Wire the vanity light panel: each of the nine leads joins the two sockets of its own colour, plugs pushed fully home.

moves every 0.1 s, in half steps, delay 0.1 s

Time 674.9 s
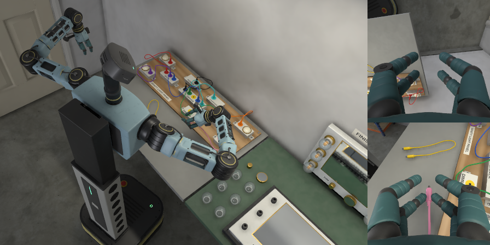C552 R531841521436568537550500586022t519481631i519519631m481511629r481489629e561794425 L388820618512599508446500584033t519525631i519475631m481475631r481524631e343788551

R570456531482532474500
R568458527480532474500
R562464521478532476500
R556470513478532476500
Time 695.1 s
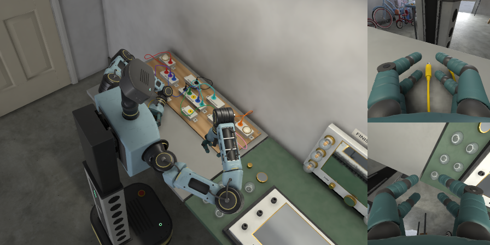C552 R554802449500600500593500463031t519476631i519524631m481524631r481476631e560777379 L479870528464526411407500538022t519519631i519481631m481481631r481519631e442805581

L498500498
hold
Lm500508500r500492500
Lm500518493r500483493
Lm500518493r500482493
Lm500517492r500483492
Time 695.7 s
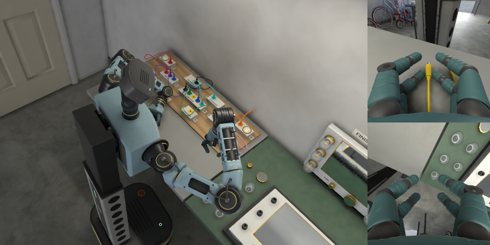C552 R554802449500600500593500463031t519476631i519524631m481524631r481476631e560777379 L479871528464527411407500538022t519519631i519481631m481488630r481512630e442805581

Lm500517492r500483492
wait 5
L500490500500498500500
L500478502502494500500
L500456506504488498500e468466510
L500434508504480498500
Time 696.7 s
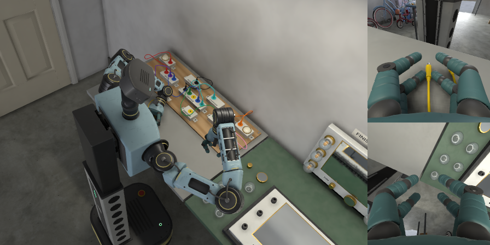C552 R554802449500600500593500463031t519476631i519524631m481524631r481476631e560777379 L479869528466527410407500536022t519519631i519481631m481489629r481511629e439803581

L502408510506474498500
L504390510506468498500
L508376510508466498500
L510370508508464500500
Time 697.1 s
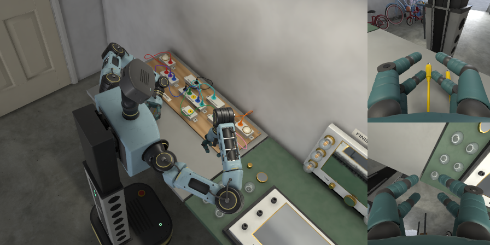C552 R554802449500600500593500463031t519476631i519524631m481524631r481476631e560777379 L480856529478531407403500523022t519519631i519481631m481489629r481511629e428796582

L512368504506462500500
L512368502506462500500
L512368502506462500500
L512366500508464500500
